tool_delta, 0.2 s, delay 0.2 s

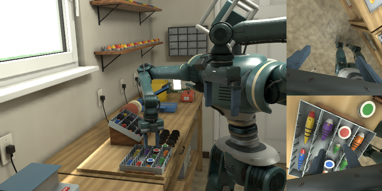R 15 522 1274, -1 100 0, 95 1 33, 44. L 215 227 820, 0 100 0, -39 0 92, 110. Base. Camera 603, -1 22 98, 100 5 0

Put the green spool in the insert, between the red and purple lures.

R500500500499500504500 L500500500 B500500500
